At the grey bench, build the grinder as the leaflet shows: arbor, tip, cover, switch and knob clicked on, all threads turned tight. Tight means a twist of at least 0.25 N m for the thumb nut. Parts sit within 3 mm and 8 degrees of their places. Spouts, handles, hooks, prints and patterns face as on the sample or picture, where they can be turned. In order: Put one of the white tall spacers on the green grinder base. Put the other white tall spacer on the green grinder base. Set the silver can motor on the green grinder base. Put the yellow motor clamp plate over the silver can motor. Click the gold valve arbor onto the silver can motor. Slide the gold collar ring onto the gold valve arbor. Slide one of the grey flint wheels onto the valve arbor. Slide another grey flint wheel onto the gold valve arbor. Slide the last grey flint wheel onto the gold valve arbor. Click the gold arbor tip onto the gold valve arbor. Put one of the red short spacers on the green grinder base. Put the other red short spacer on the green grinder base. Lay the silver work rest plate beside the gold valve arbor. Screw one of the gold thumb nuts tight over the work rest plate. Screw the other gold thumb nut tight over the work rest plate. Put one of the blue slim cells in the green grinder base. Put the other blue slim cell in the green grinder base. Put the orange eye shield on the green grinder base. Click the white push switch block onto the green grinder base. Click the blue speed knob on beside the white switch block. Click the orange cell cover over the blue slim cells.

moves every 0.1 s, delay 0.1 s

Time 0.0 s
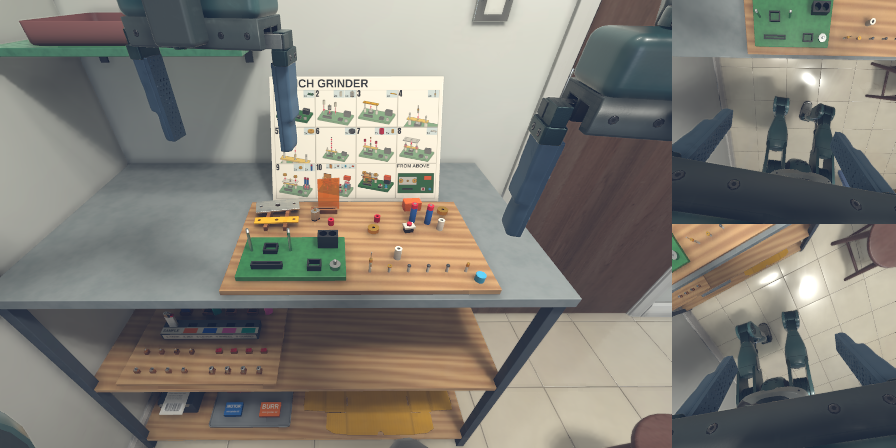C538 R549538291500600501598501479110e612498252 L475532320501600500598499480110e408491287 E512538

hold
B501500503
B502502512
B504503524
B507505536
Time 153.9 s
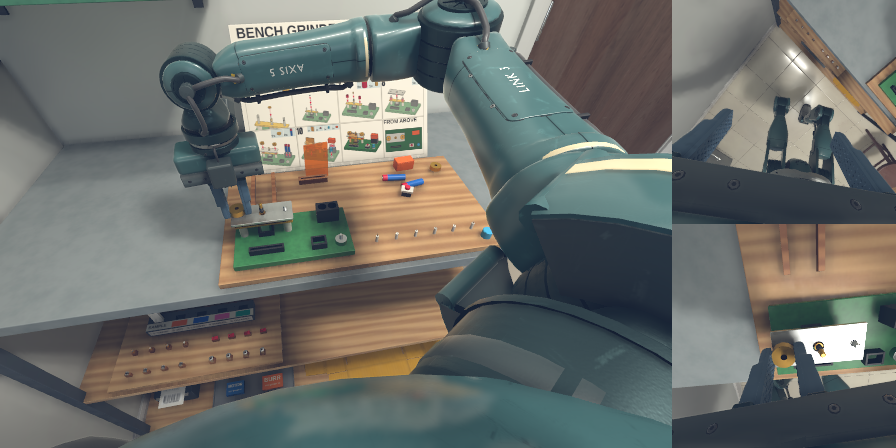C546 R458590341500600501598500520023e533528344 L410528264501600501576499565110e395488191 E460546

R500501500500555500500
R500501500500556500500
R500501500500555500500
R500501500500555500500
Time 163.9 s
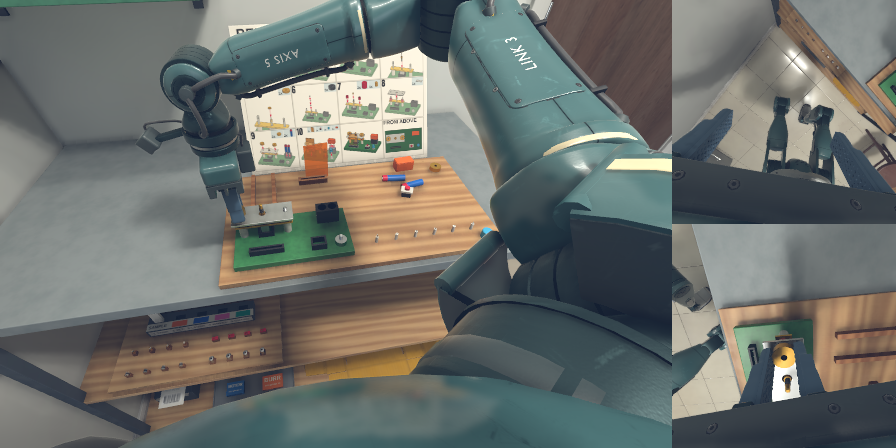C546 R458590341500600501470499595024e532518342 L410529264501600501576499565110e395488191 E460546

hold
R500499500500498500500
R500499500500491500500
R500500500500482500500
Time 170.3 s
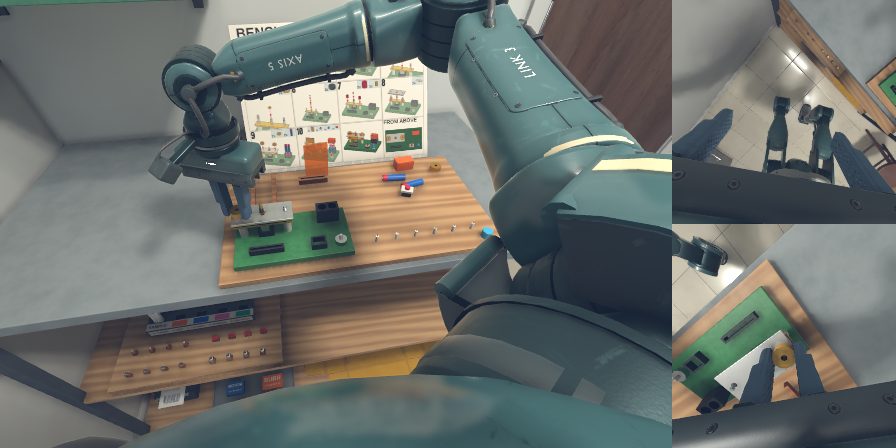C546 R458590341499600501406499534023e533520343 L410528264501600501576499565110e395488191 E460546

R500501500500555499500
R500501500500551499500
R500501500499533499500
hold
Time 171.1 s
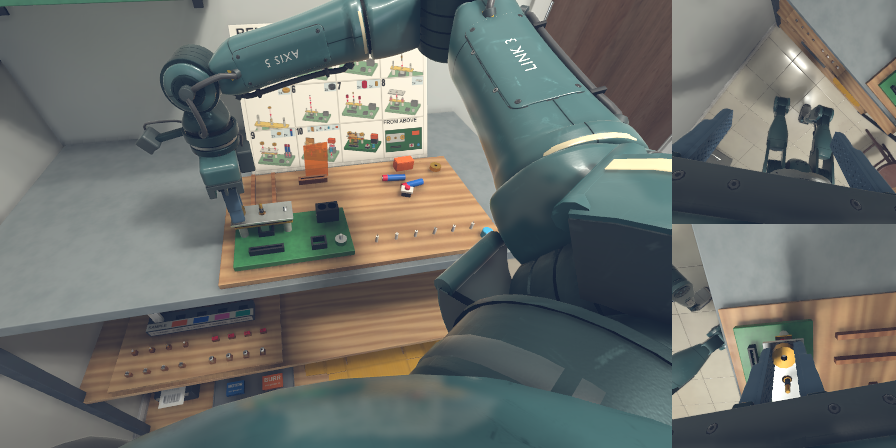C546 R458590341500600501469499595023e532518342 L410528264501600501576499565110e395488191 E460546

hold
R500499500500500499500
R500499500500496499500
R500500500500488500500
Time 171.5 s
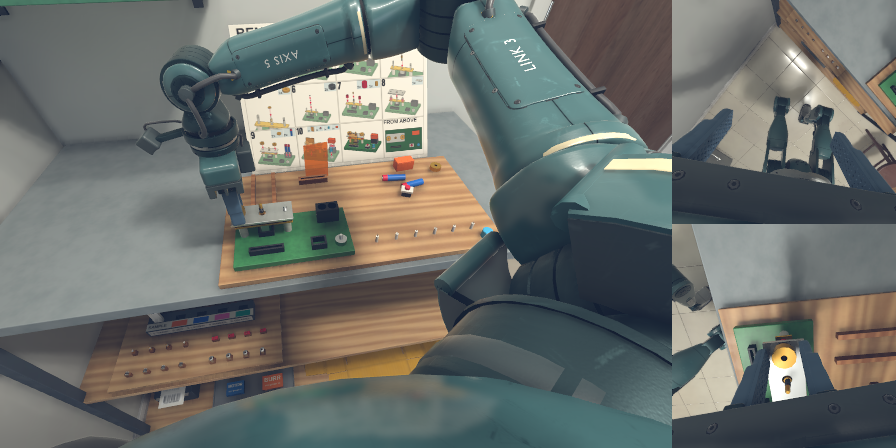C546 R458590341500600501469499595034e531518342 L410528264501600501576499565110e395488191 E460546

R500500500500474500500e500499500
R500500500500458500500
R500500500500449500500
R500501500500446500500
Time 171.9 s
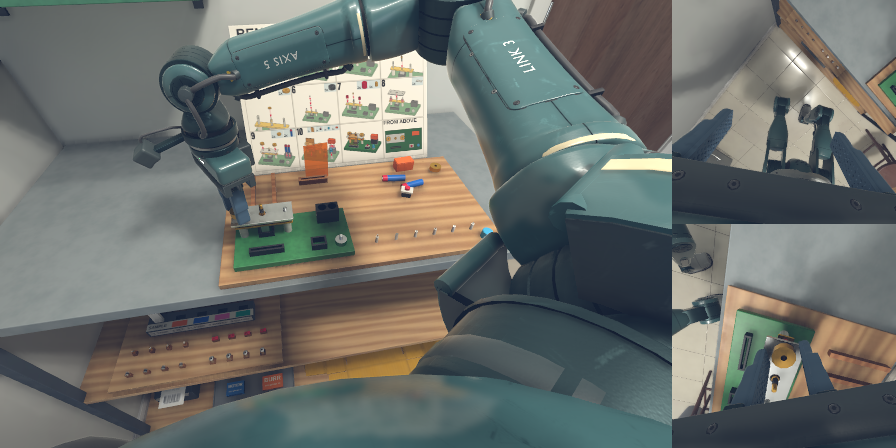C546 R458591341500600501429499570034e531519342 L410529264501600501576499565110e395488191 E460546

R500500500500445500500
R500500500500445500500
R500500500499445500500e501503501
R500500500499445500500
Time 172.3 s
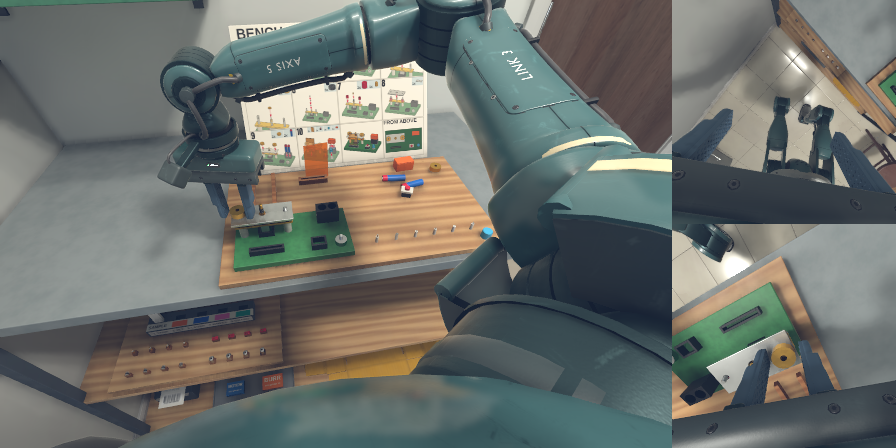C546 R458591341500600501400500496034e532522343 L410529264501600501576499565110e395488191 E460546

R500500500500445500500
R500500500500444500500
R500499500500445500500
R500500500500445500500e500501500
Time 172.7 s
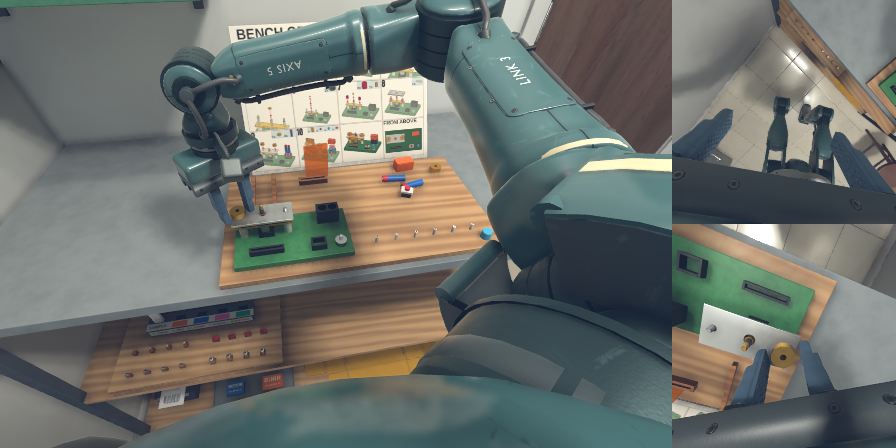C546 R458591341500600501435501424034e532524344 L410529264501600500576499565110e395488191 E460546

R500500500500445500500
R500500500500445500500
R500500500500445500500
R500500500500445500500
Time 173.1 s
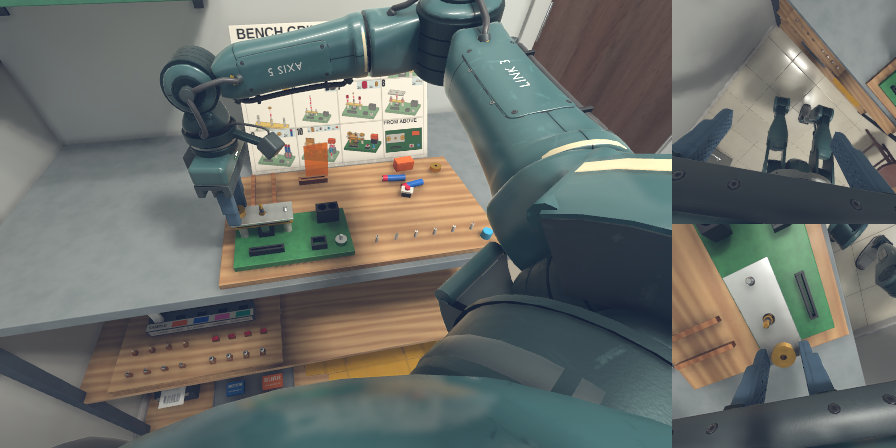C546 R458591341500600501511501401034e533525344 L410529264501600501576499565110e395488191 E460546

R500500500500445500500e499501500
R500500500499444500500
R500500500499445500500
R500500500500445500500
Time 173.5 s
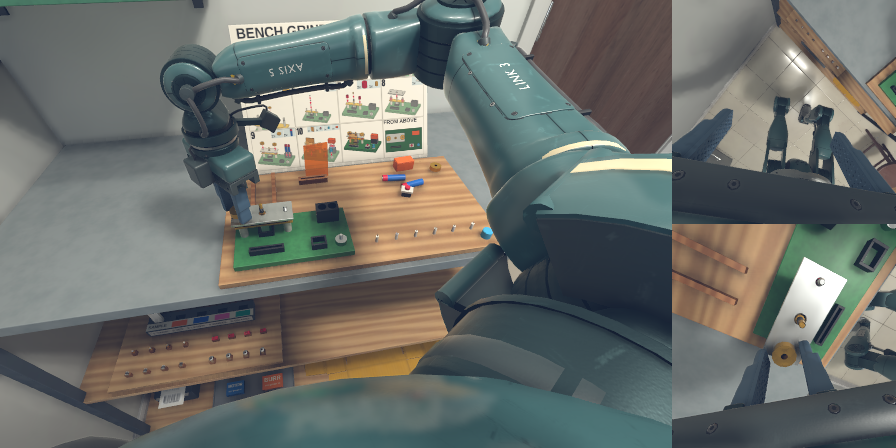C546 R458590341500600501581500441034e533526344 L410529264501600501576499565110e395488191 E460546

R500500500500445500500
R500500500500445500500e500500500
R500500500500445500500
R500500500500445500500
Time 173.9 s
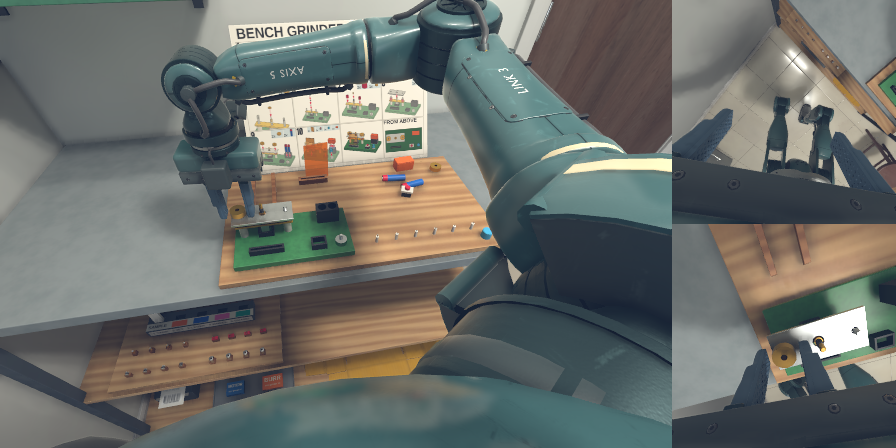C546 R458591341500600501598500519034e533528344 L410529264501600501576499565110e395488191 E460546

R500501500500445500500
R500500500500445500500
R500500500500457500500
R500500500500478500500
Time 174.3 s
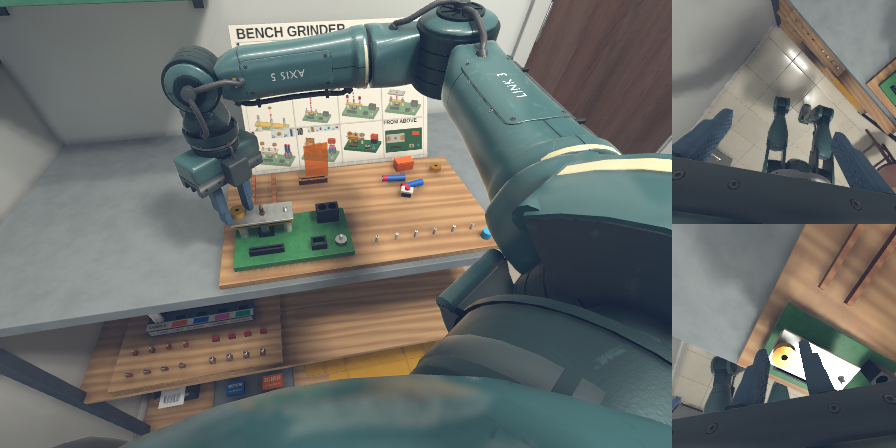C546 R458591341500600501555500584034e533530344 L410529264501600501576499565110e395488191 E460546

hold
hold
R500500500500501500466
hold
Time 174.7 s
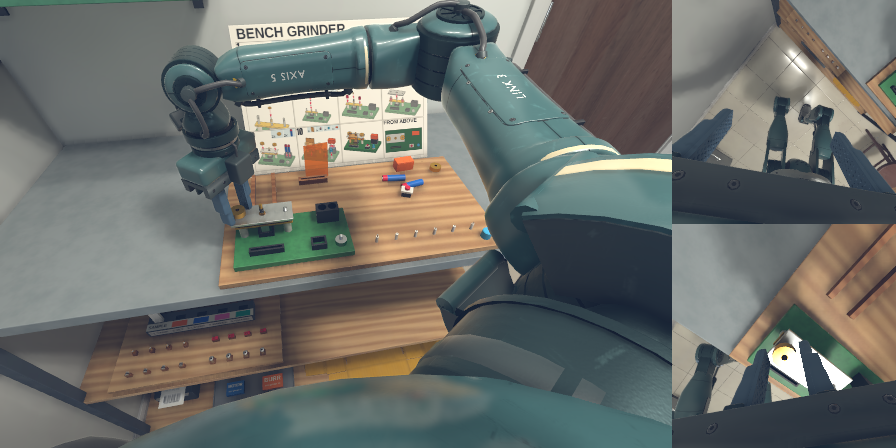C546 R458591341500600501545500589034e533530345 L410529264501600501576499565110e395488191 E460546

hold
hold
hold
hold
R500501500500504500500
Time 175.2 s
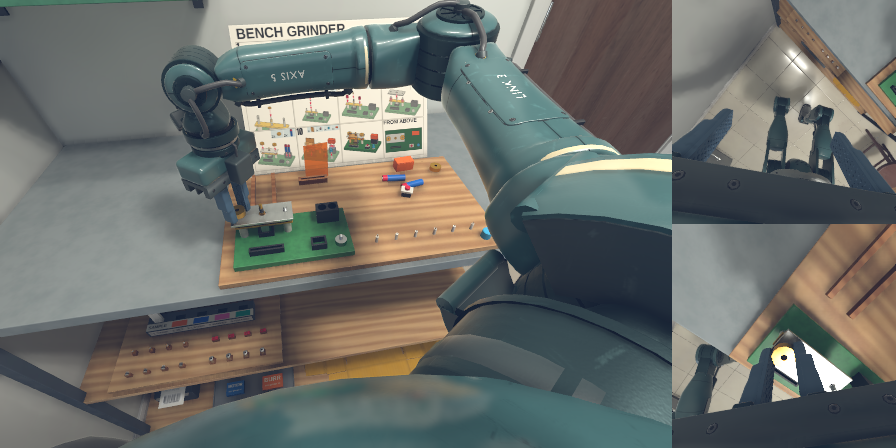C546 R458591341500600501546499589023e533530345 L410529264501600500576499565110e395488191 E460546

R499503500500512500500e500498500
R499504500500525500500
R499504500500540500500
R500504500500549500500
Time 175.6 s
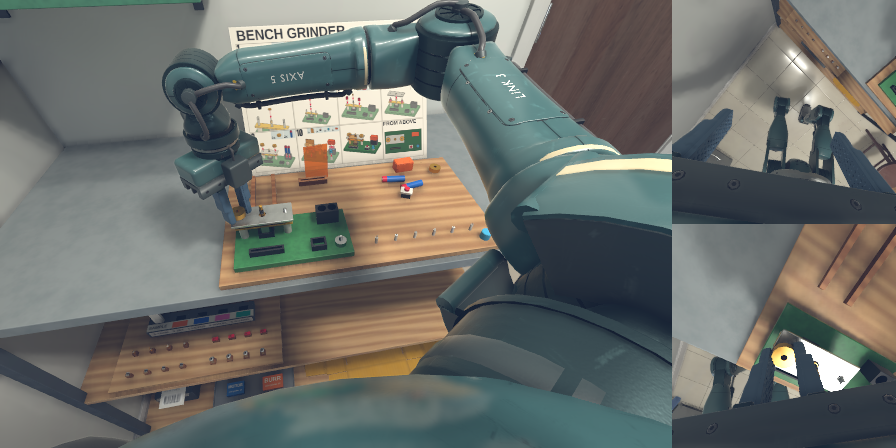C546 R458591341500600501568500574023e533530345 L410529264501600501576499565110e394488192 E460546

R500504500500552500500e498496499
R500504500500553500500
R499504500500552500500
R499504500500553500500
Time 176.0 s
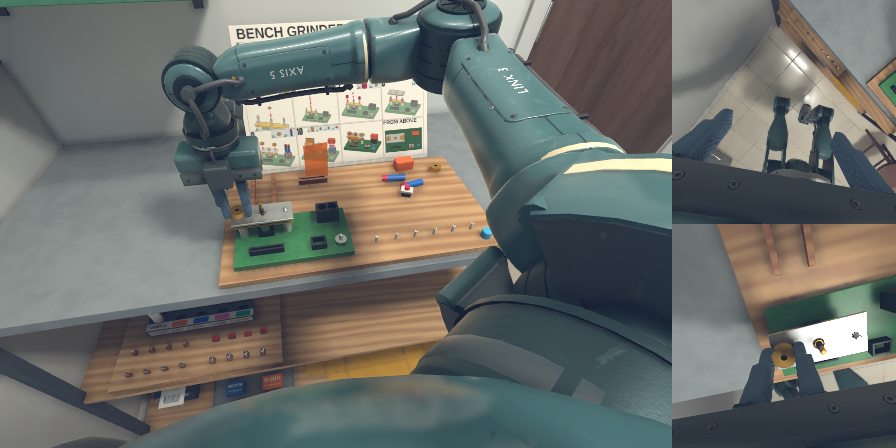C546 R458591341500600501600500506023e533528344 L410529264501600501576499565110e395488192 E460546

R499504500500553500500
R499504500500552500500
R499504500500553500500e498495499
R499504500500553500500e499495499
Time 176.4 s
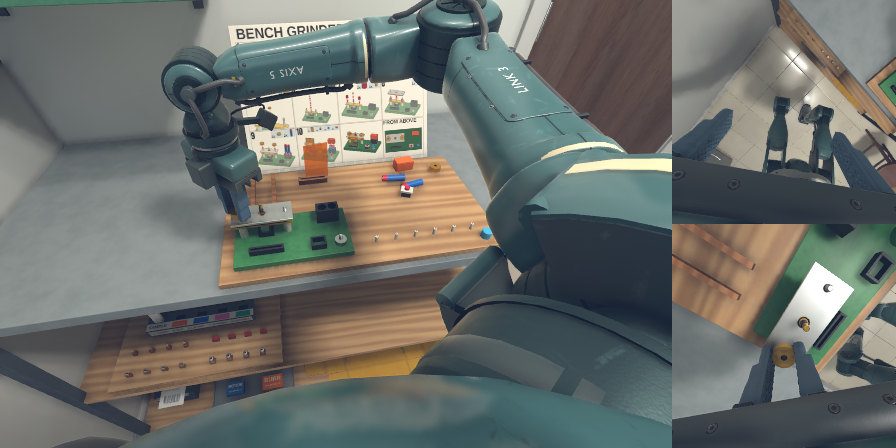C546 R458591341500600501576500434023e533528344 L410529264501600501576499565110e395488192 E460546

R499504500500553500500
R499504500500553500500
R499504500500554500500
R499504500500554500500
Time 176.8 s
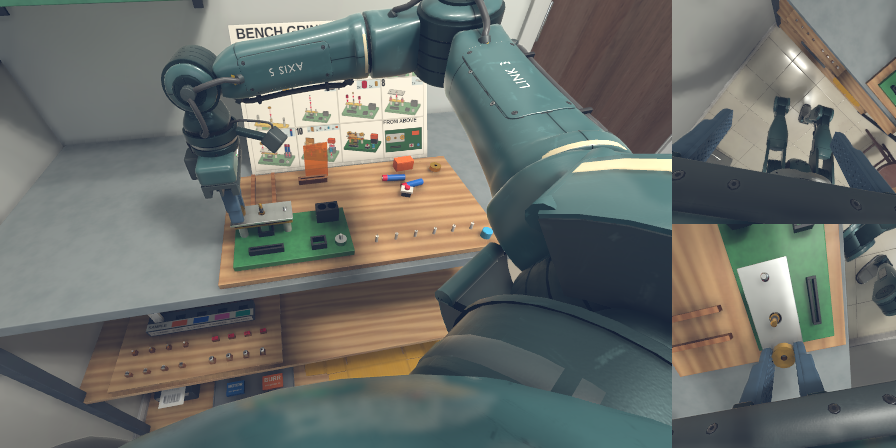C546 R458591341500600501509501400023e533526344 L410528264501600501576499565110e395488192 E460546

R499504500500554500500
R499504500500556500500e498495499
R499504500500557500500e498494499
R499504500500546500500
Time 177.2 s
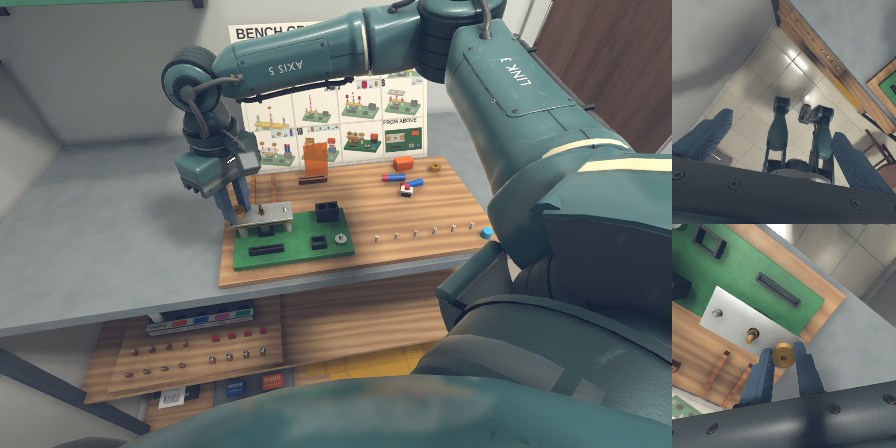C546 R458591341500600501438500421023e533525344 L410529264501600501576499565110e395488192 E460546

R500504500500526500500
hold
hold
R500502499
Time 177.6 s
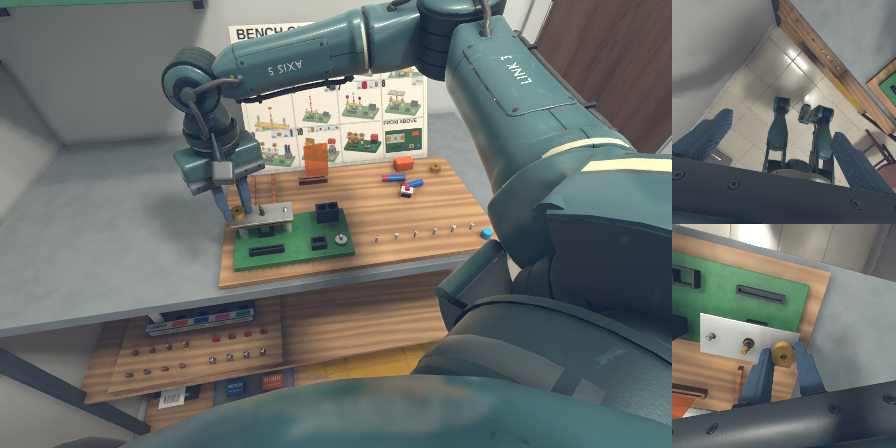C546 R458591342500600501419501441024e533524343 L410529264501600501576499565110e395488191 E460546

R500501499499505500510
R500500499499505500509
hold
hold
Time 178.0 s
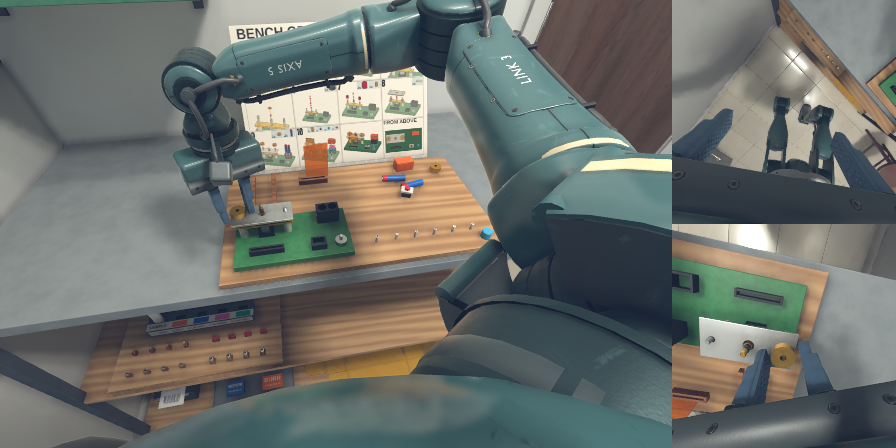C546 R458591341500600501417500444033e533524343 L410529264501600501576499565110e395488191 E460546

hold
hold
R500492500
R502484500500499500500
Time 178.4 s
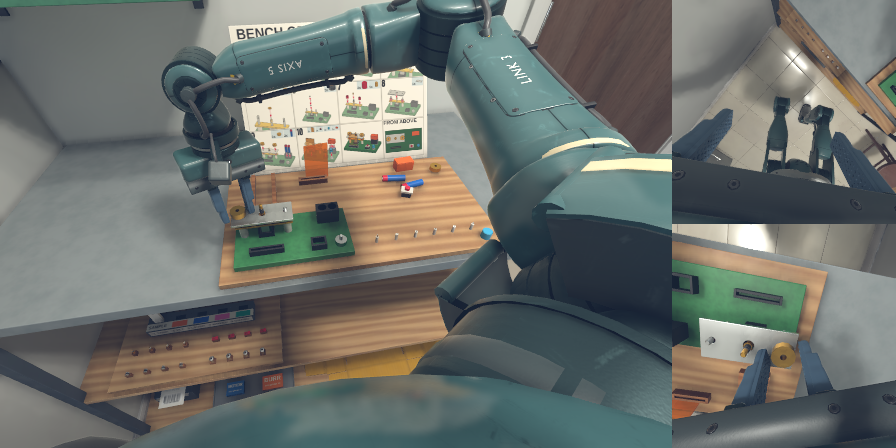C546 R458591341500600500417500445033e533524343 L410529264501600501576499565110e395488191 E460546

R508483504501494500500
R516487508500489499505
R524491514500485500500
R531494517500483500500
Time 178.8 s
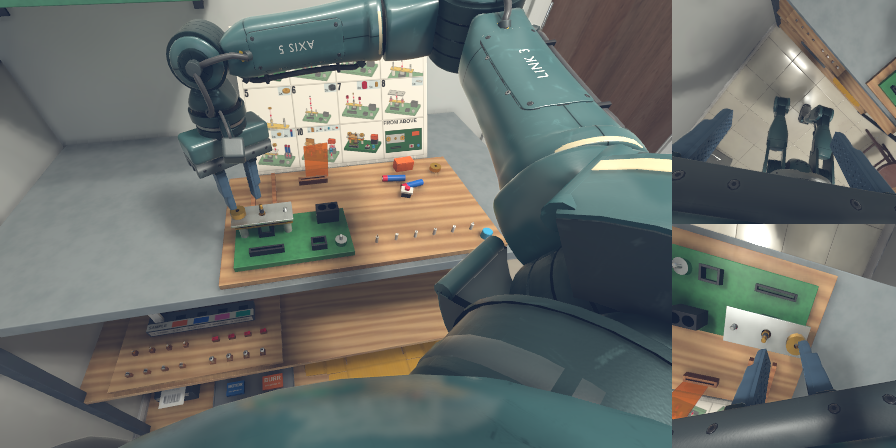C546 R463584344500600501423501436037e537522343 L410529264501600501576499565110e395488191 E460546

R534496518500481500500
R534498518500481499500
R534499518500481499500
R534500518500481500500e531505495
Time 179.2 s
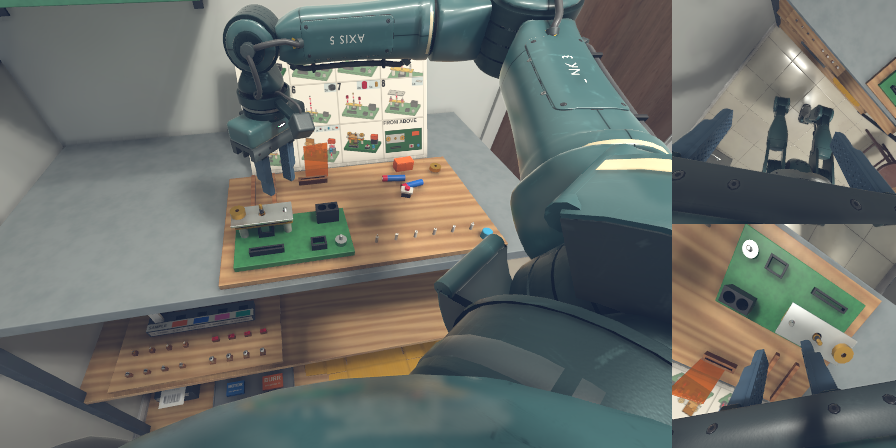C546 R478583352500600501444501417038e551523343 L410529264501600501576499565110e395488191 E460546

R534500519500481500500e531503493
R534501519500481500500
R534502519500480500500
R534502519500480499500
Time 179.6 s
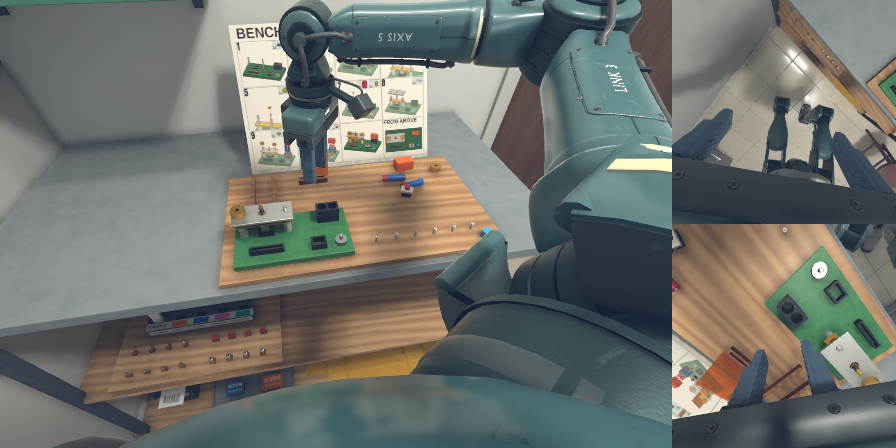C546 R493582360500600501470501405038e564525340 L410529264501600501576499565110e395488191 E460546

R534502518500481499500
R534503518500481500500
R534503519500481500500
R534504519500481500500
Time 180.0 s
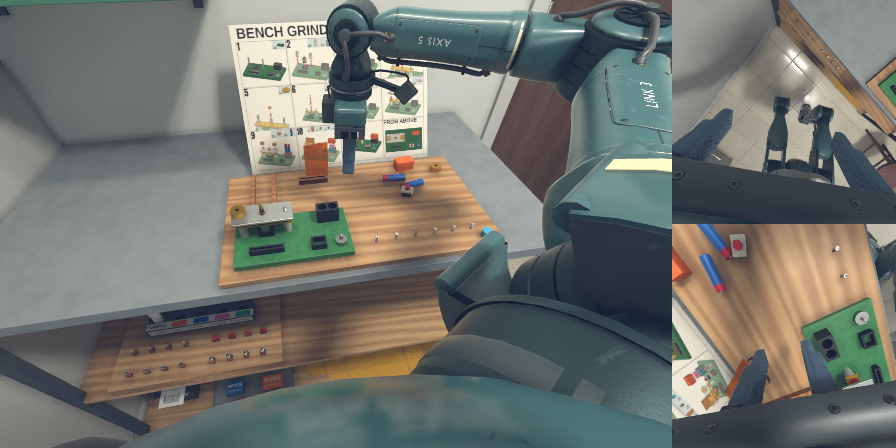C546 R508584368500600501498501400038e575529337 L410529264501600501576499565110e395488191 E460546

R534504519500481500500
R534505519500481500500
R534506518500480499500
R534506518500480499500
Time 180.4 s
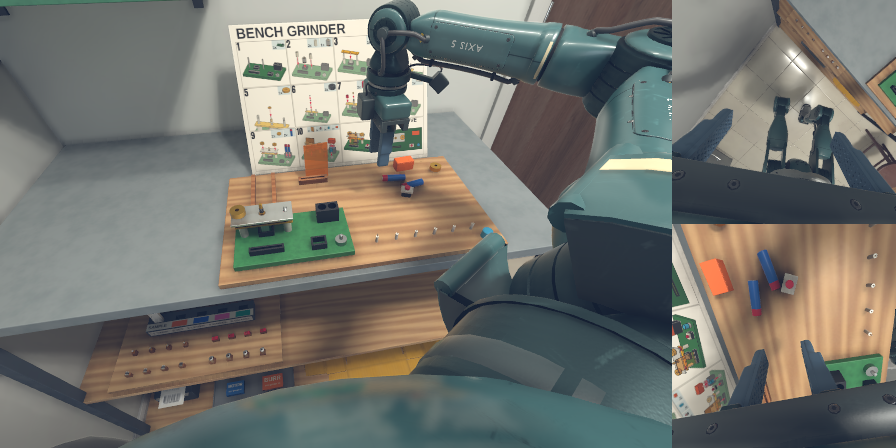C546 R523585376500600500526500404038e583533332 L410529264501600501576499565110e395488191 E460546

R534506519500481500500
R533507519500481500500
R533509519500480500500
R533510518501480500500
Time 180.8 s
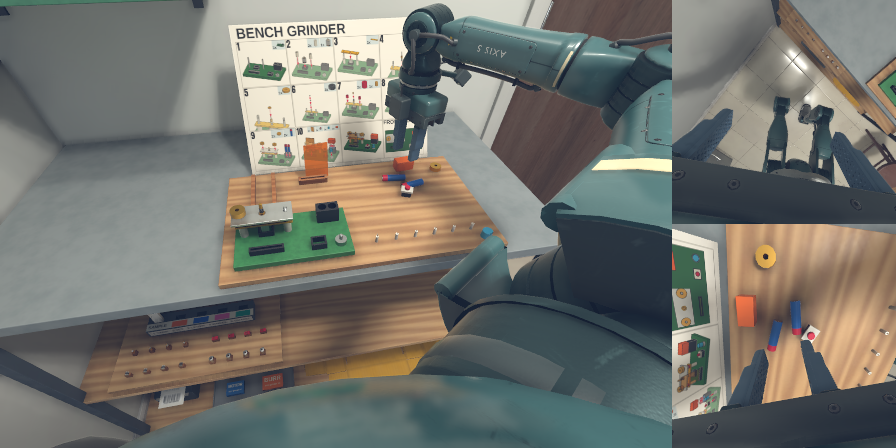C546 R537588384500600500553500415038e588535329 L410529264501600501576499565110e395488191 E460546

R533511518501481500500
R532513518500481500500
R529516516500481500500
R526519514500482499500
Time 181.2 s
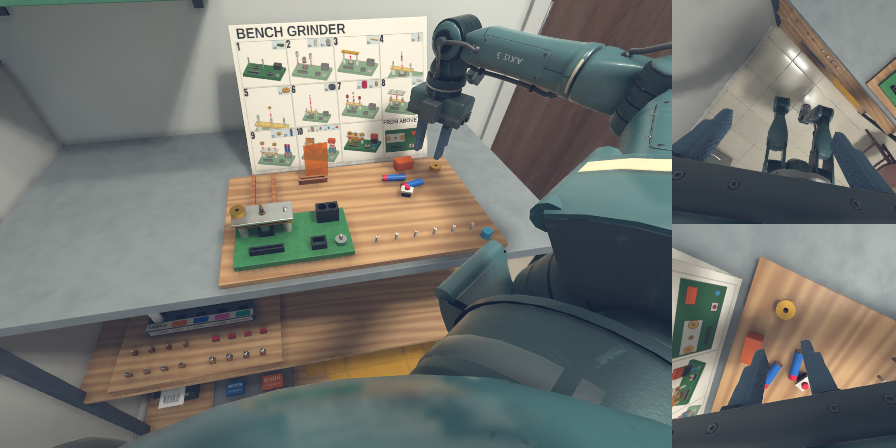C546 R552594392500600500575500434038e590537327 L410529264501600501576499565110e395488191 E460546

R518518509500486499500
R509516505501490500500
R503510502501495500500
R501505500
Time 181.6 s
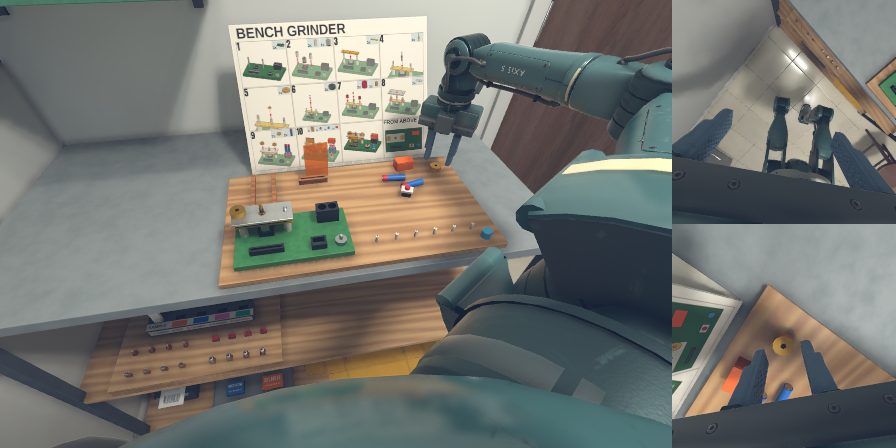C546 R559601395500600500586500449038e590538327 L410529264501600501576499565110e395488191 E460546

hold
hold
hold
R500504501e497497501
R499508501
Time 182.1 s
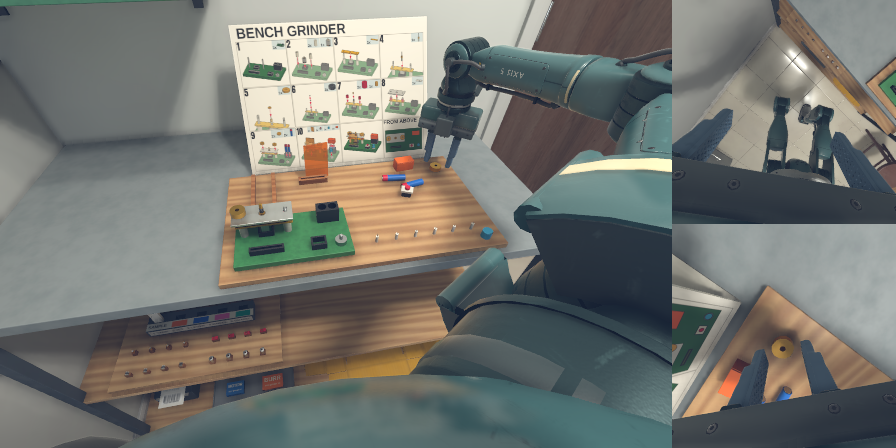C546 R559602395501600501586500449038e590538327 L410529264501600501576499565110e395488191 E460546

R499509500
R500509500
R500506500
R499504500
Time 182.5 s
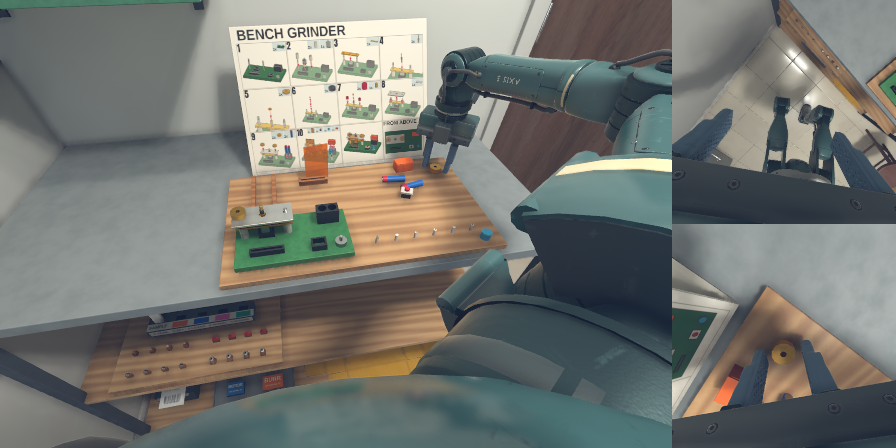C546 R558606395501600500586500449038e590539328 L410529264501600500576499565110e395488191 E460546

hold
R500500500
R500500500499500500462
hold
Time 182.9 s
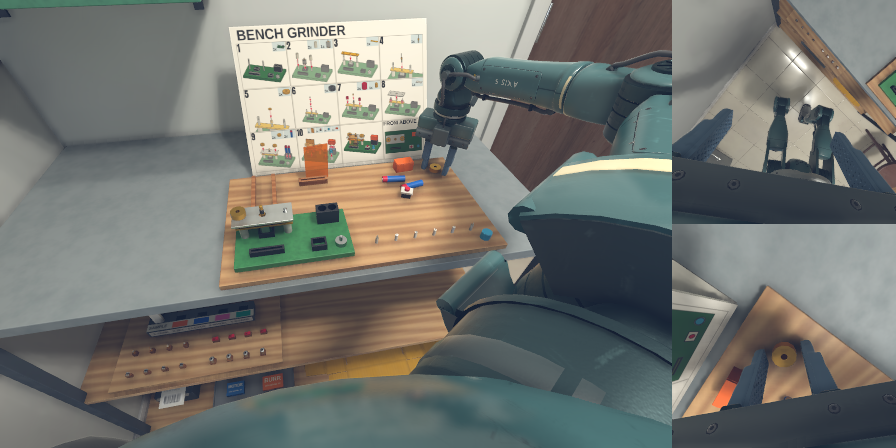C546 R558607395501600501586500449038e590539328 L410529264501600501576499565110e395488191 E460546

R500500500500500500500
hold
hold
hold
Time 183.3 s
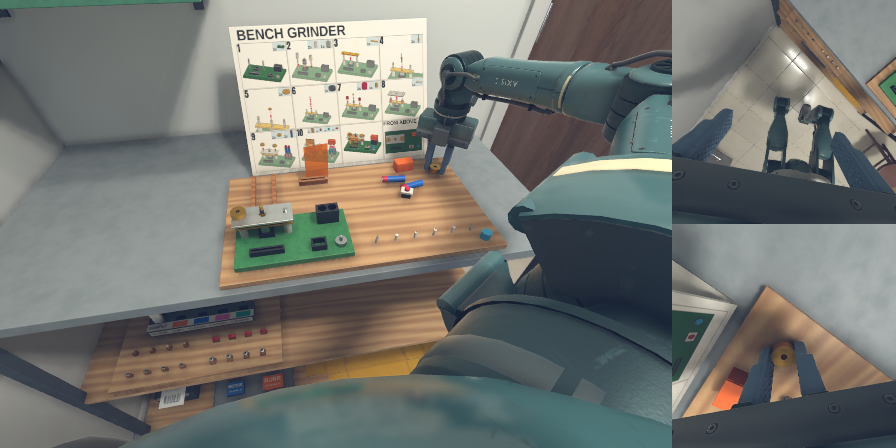C546 R558607395501600500586499449025e589539328 L410529264501600501576499565110e395488191 E460546

R500496500
R500492500
R496486498
R491481495
R480478487
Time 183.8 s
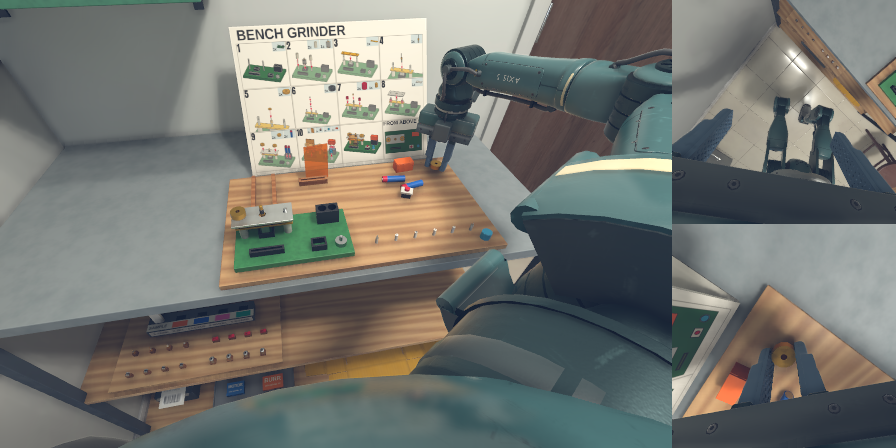C546 R558604395501600500586500449025e590538328 L410529264501600500576499565110e395488191 E460546

R469477480
R462479475
R458482473
R457486473
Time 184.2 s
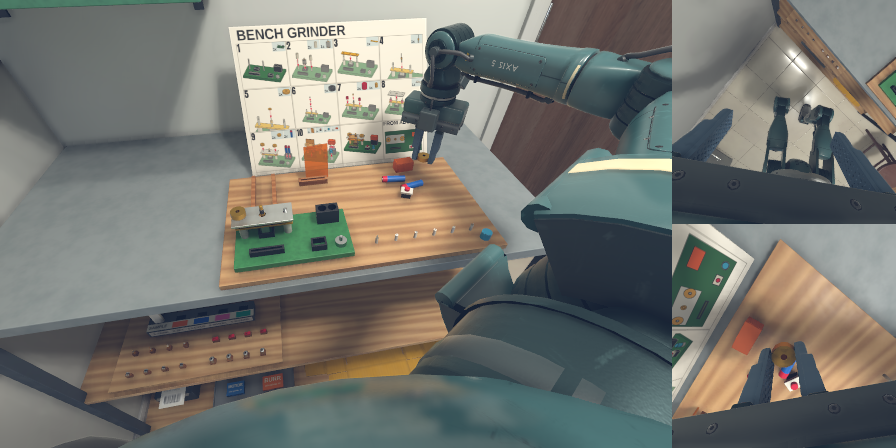C546 R545595387501600500586500449025e591538327 L410529264501600500576499565110e395488191 E460546

R456488472e490492507 Le501500500
R456490471
R456491472
R456493472
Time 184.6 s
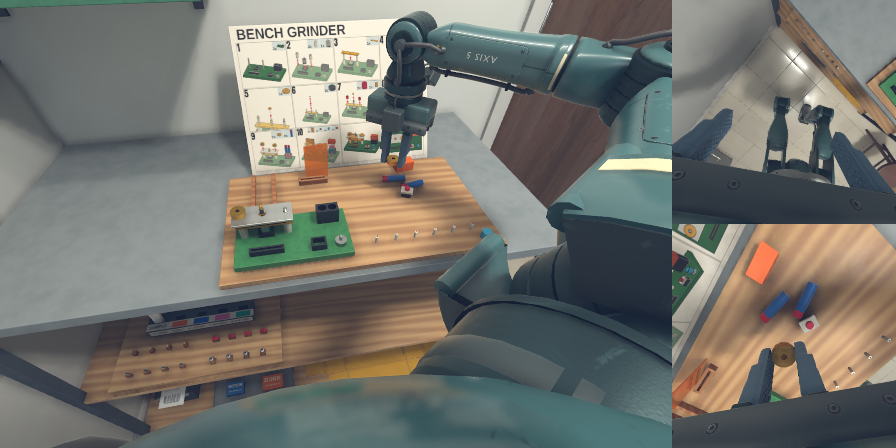C546 R526589375501600501586500449025e587534330 L410529264501600500576499565110e395488191 E460546

R455493472
R456495472e475488513
R455496471
R455496471
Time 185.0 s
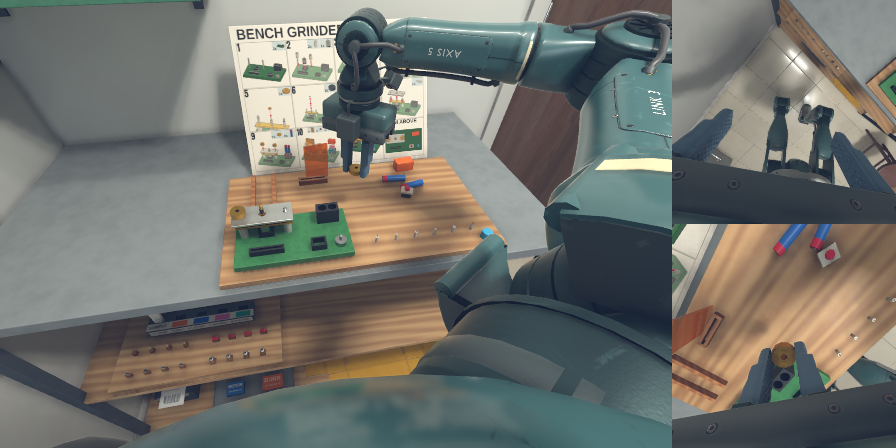C546 R507586363500600500586500449025e577530336 L410529264501600500576499565110e395488191 E460546

R455497471
R457500473
R460502475
R470505481e471495506
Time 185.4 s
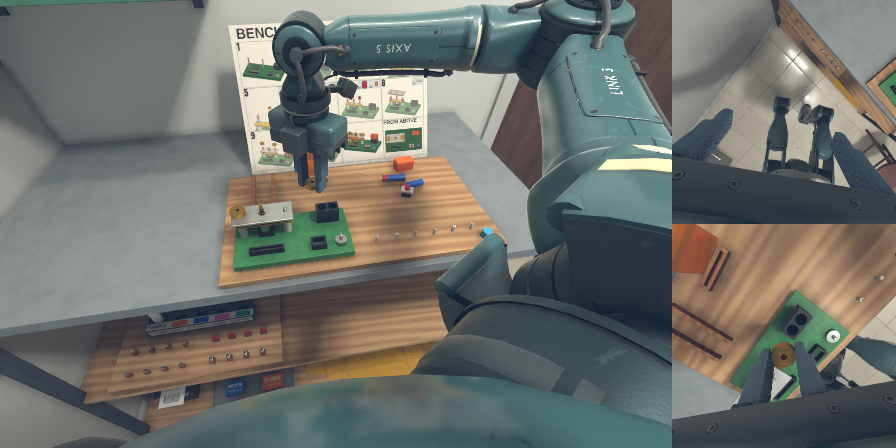C546 R487584351500600500586500449025e562526341 L410529264501600500576499565110e395488191 E460546

R480506487e481495503
R490505494
R497504498
R500503500
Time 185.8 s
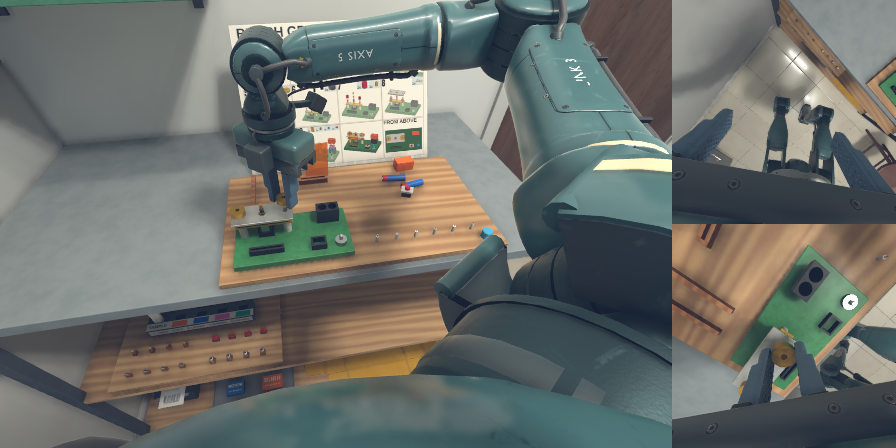C546 R477587345500600500586500449025e553525343 L410529264501600500576499565110e395488191 E460546

R501502501
hold
R500500500
hold
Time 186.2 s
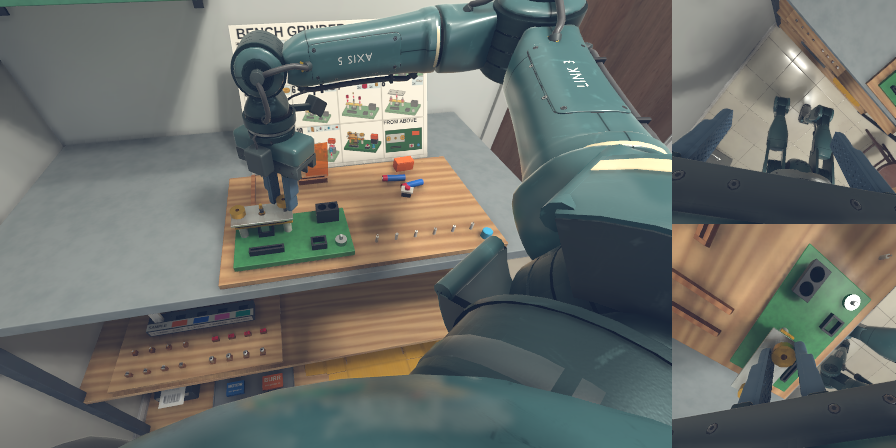C546 R478588345500600500586500449025e553525343 L410529264501600500576499565110e395488191 E460546

hold
R500504500
R500507500
R500505500
R500502500
hold
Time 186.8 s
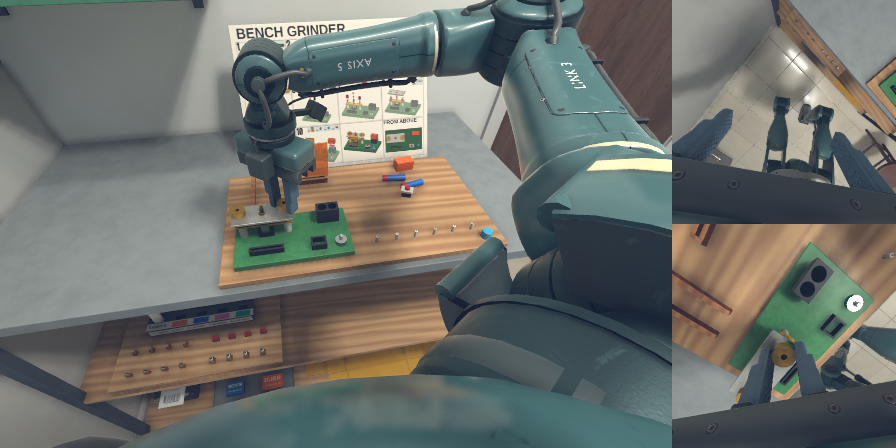C546 R478590345500600500586500449025e552526343 L410529264501600500576499565110e395488191 E460546

hold
R500500500500508500500
R500500500500518500500
R500501500500532500500
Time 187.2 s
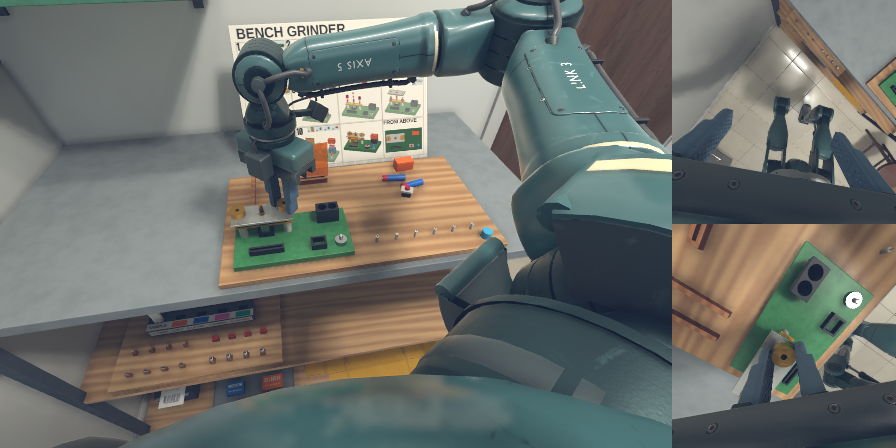C546 R478590345500600500582500442025e552526343 L410529264501600501576499565110e395488191 E460546

R500501500500543500500
R500500500500549500500
R500500500500550500500e499495499
R500500500500550500500
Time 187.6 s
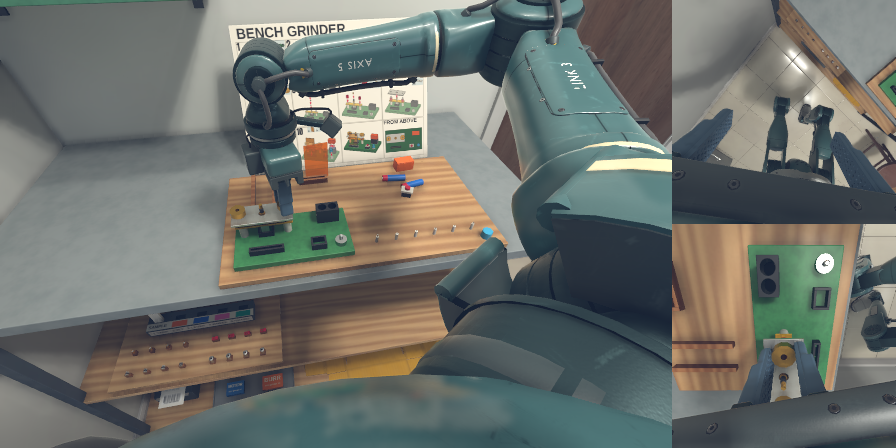C546 R477590345500600500531500405025e553526343 L410529264501600500576499565110e395488191 E460546

R500500499500550500500
R500500499500550500500
R500500499500551499500e498497500
R500500499500551499500
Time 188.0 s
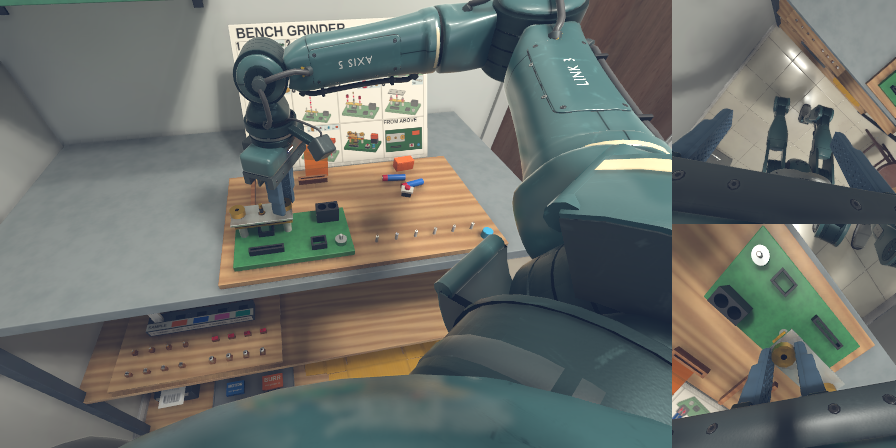C546 R477590345499600501458500409025e553524343 L410529264501600500576499565110e395488191 E460546

R500500499500550500500
R500500499500550500500e498495499
R500500499499550499500
R500500499499550500500
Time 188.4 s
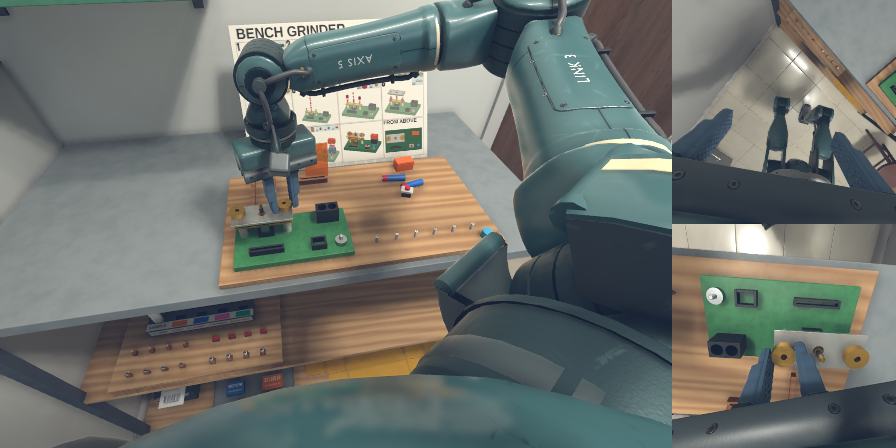C546 R478590345499600501407500463025e552523343 L410529264501600500576499565110e395488191 E460546

R500500498500550500500
R500500498499551499500e498494499
R499500498499551500500
R499500498499550500500
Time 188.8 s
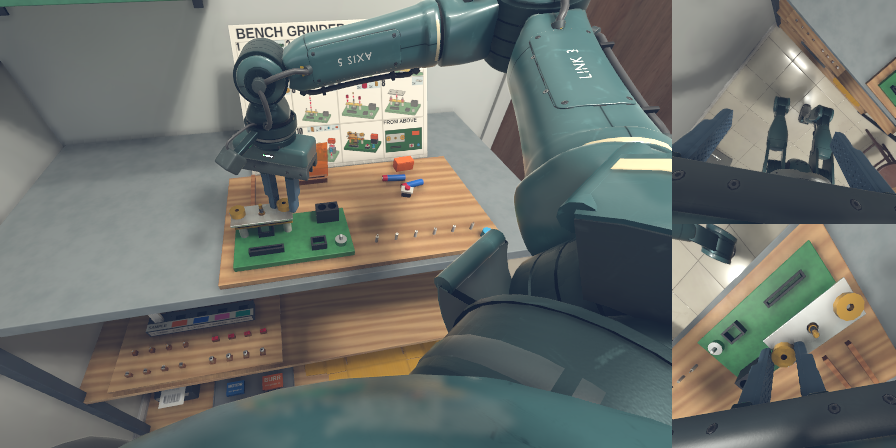C546 R478590345500600501407499536025e552522342 L410529264501600500576499565110e395488191 E460546

R499500498499550500500
R499500498499550500500
R499500499499547500500e498495499
R499500499499529500500
